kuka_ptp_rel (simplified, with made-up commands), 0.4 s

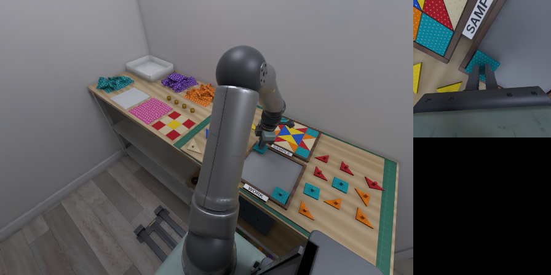R joints 63 33 -24 106 19 44 45, 112 -495 868, 0 0 -100, -62 79 0, 11. Torso joints 474. Base. Camera -18 87 1486, 43 -54 -72, -79 -62 0

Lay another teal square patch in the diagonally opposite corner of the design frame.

PTP_REL {A1 -0.02, A2 0.21, A3 0.14, A4 0.20, A5 0.13, A6 -0.40, A7 0.00}
GRIP(0.0)
